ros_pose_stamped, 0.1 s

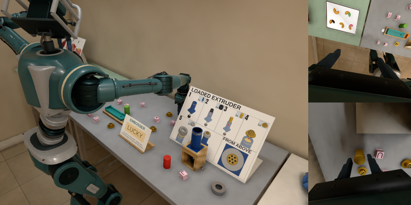R 619 -225 862, 0 -1 -100, -97 -23 0, 45. L 252 382 1181, 0 0 -100, 0 -100 0, 110. Base. Camera -285 -893 1546, 62 62 -49, 71 -70 1
right_pose: {position: {x: 0.6190, y: -0.2246, z: 0.8623}, orientation: {x: 0.785, y: -0.620, z: 0.003, w: 0.003}}
right_gripper: {position: 0.0447}
left_pose: {position: {x: 0.2522, y: 0.3821, z: 1.1809}, orientation: {x: -1.000, y: -0.001, z: -0.001, w: 0.000}}
left_gripper: {position: 0.1100}
base: {forward: 0.0000, left: 0.0000, turn_left: 0.000}

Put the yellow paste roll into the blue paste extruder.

right_pose: {position: {x: 0.6190, y: -0.2246, z: 0.8563}, orientation: {x: 0.785, y: -0.620, z: 0.003, w: 0.003}}
left_pose: {position: {x: 0.2523, y: 0.3821, z: 1.1809}, orientation: {x: -1.000, y: -0.001, z: -0.001, w: 0.001}}
